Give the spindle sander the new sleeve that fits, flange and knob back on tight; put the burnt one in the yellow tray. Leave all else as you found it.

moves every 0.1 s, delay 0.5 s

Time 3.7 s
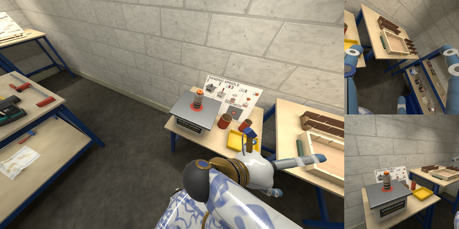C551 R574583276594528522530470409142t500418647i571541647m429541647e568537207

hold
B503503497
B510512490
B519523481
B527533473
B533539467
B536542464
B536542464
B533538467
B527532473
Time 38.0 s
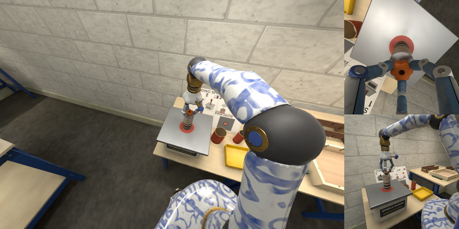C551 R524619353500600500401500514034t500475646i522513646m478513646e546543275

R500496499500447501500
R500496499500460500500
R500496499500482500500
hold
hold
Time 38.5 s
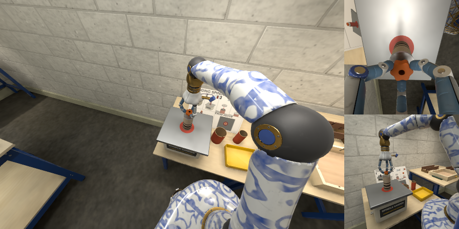C551 R525619353500600500437500423034t500475646i522513646m478513646e550543276

R500496499500500500500t500524488i471482481m528482482
Rt500509497i489493496m510493496
Rt500499500i500501500m499500500
Rt500499500i501501500m499500500
Rt500499499i501501499m499501499
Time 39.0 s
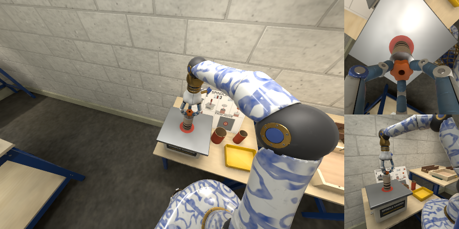C551 R525619353500600500489500401034t500475646i522513646m478513646e553544277

Rt500499499i501501499m499501499
Rt500497499i503502499m497502499
hold
Rt500498500i502501500m498501500
R500500500
R500500500500504500500t500499501i501500501m499500501
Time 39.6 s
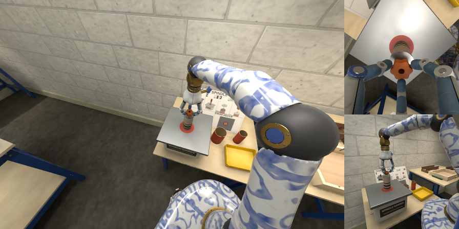C551 R524618353500600500489500401040t500472647i524514647m476514647e553544277

R500500500500523500500
R500500500500543500500
R500500500500551500500
R500500500500553500500
R500500499500554500500
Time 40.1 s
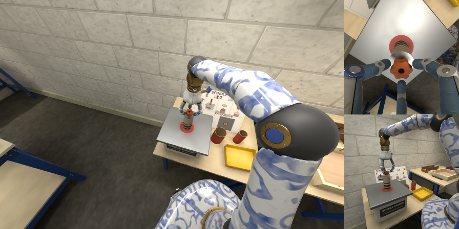C551 R524618353500600500488500401046t500469646i527516646m473516646e553544277

R500500499500553500500
R500500500500553500500e489499498
R501500501500553500500
R500500500500553500500
R500500500500553500500
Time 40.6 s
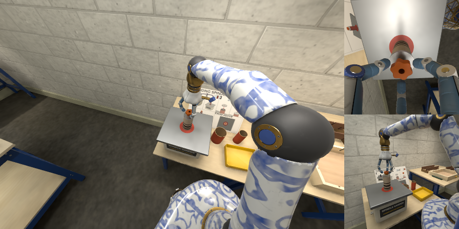C551 R524618353500600500417500444047t500468647i528516647m472516647e550543276

R500500500500553500500
R500500500500554500500
R500500500500554500500
R500500500500553500500
R500500500499553500500
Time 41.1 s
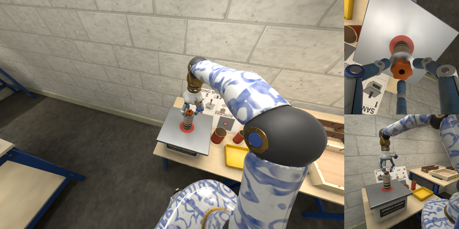C551 R524618353500600500409500542047t500468647i528516647m472516647e545543275

R500500500500553500500
R501500500500553500500
R500500499500553500500
R500500500500553500500
R500500500500550500500
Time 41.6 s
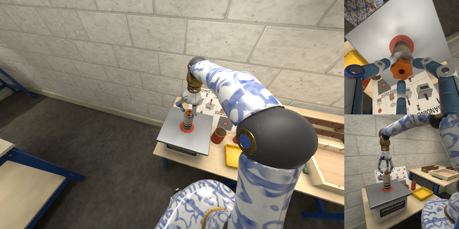C551 R524619353500600500490500599047t500468647i528516647m472516647e542542274

R501500500500530500500
R500500500500510500500
hold
Rt500503500i497499500m503499500
Rt500505500i495498500m508496500
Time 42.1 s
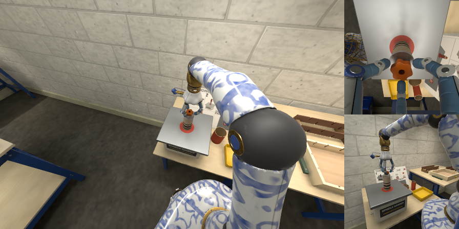C551 R525619353500600500580500561047t500468647i528516647m472516647e538543274

Rt500505500m505498500
Rt500505500i496497500m505497500
Rt500501500i499499500m501499500
Rt500512495i485491493m517490492
Rt500524489i471483483m530483482
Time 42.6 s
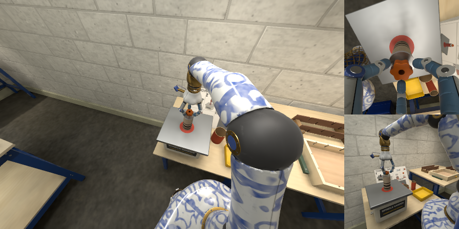C551 R524619353500600500589500546045t500470647i526515647m473515647e537543274

Rt500524488i471483482m530483481
R500499500500496500500t500523489i472484483m529483482
R500499500500478500500e500500499
R500498500501458500500
R500497499501450500500t500524488i472481482m531483481
R501497499500449500500t500526486i469479478m534482477
R500497500500449500500t500529484i466477475m537480473
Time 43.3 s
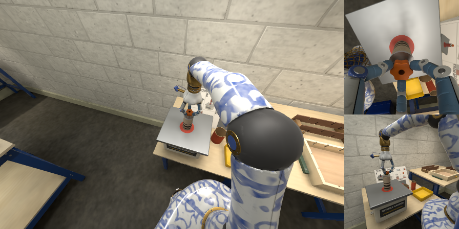C551 R524619353500600500589500546035t500474646i522513646m478513646e537543274

R500497500500448500500t500531483i465477473m538479472
R500497499500448500500
R501497499500449500500i465477473m538479471
R500497499500449500500
R500497500500449500500
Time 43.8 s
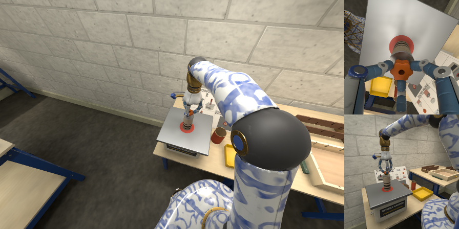C551 R524619353500600500535500594035t500475646i521514646m478512646e539543273

R500497500500449500500
R501497499500449500500
R501497499500449500500
R500496500500449500500
R500496500500448500500e503501502
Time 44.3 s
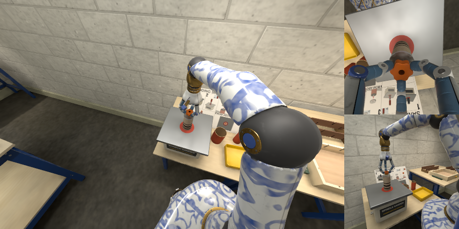C551 R524619353500600500441500580034t500475646i521514646m478512646e543542274

R500496500500449500500t500530483i465476473m539480471
R500496499500449500500
R500496499500448500500
R500496499500449500500
R500496499500449500500
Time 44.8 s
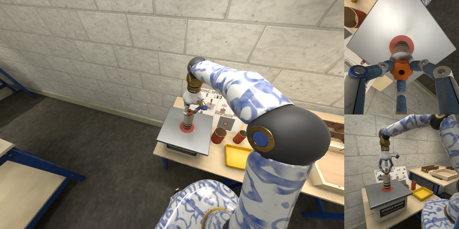C551 R524619353500600500400500494034t500475646i521514646m478512646e547543275

R500496499500449500500
R500496499500452500500
R500498499499470500500
hold
R500501500500499500500t500528485i467479476m536481475
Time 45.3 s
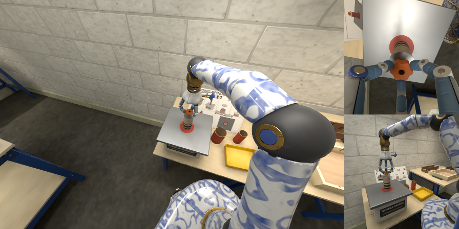C551 R524618353500600500450500413034t500475646i522513646m478512646e551543276

Rt500522490i473482483m530484482
R501498500t500521490i474483484m529485483
R502490498500503500500
R505483494500505500500
R515487483500507500500
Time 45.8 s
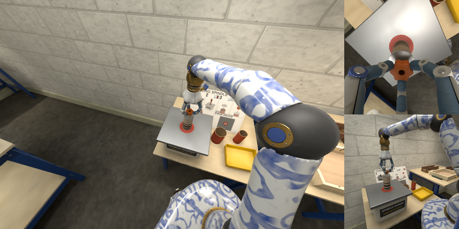C551 R524617353500600500514500401034t500475646i522513646m479513646e553544277

R526496471500510500500
R532504464500511500500t500523489i472482482m530484481
R532512463500511500500t500526486i468480478m533482477
R528524468499511500500t500529484i465478474m536480473
R523534474499512500500t500530483i464478472m538479471
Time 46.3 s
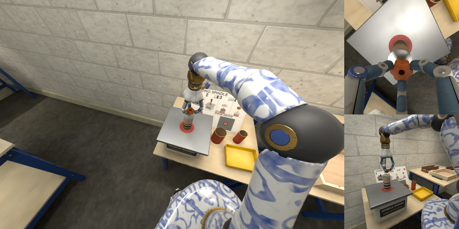C551 R525614352500600500511500401035t500475646i522513646m478513646e554543275

R515543484499512500500i464478473m538479472
R507547492500511500500
R502547497500509500500
R500542499500508500500
R500532500500506500500
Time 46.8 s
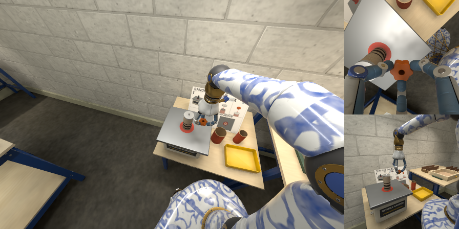C551 R541619335500600501491501400034t500475646i522513646m479513646e555535257

R500521500500503499500
R500513500
R500509500501500500500t500523489i471482482m530483481
R500505500t500508497i489493496m511494496
Rt500499500i500500501m500500501
